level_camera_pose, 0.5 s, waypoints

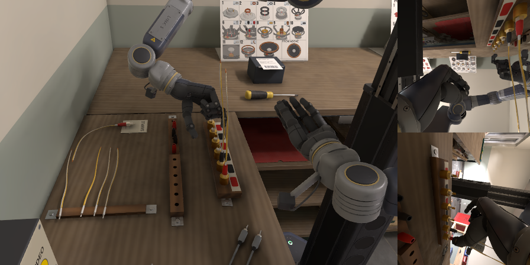R 42 402 618, 37 59 -71, 89 0 46, 47, tips 15 2 124, 15 84 118, 6 43 74, -10 40 66, -22 39 59. L 182 297 543, -46 -46 76, -39 -66 -64, 0, tips 15 -41 123, 22 -51 126, 4 -50 125, -12 -51 122, -27 -53 109. Base. Camera 493, 2 56 83, 100 -3 0
R510600404537559429589500546047t500500500i500500500m500500500r500500500l500500500 L546574386454454576461434436000t500500500i500500500m500500500r500500500l500500500 B500500500

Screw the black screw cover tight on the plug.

R511603399551556435579500561015t502523482i502481489m500499500l500500499 L545574386t500498499i499503499m500501500
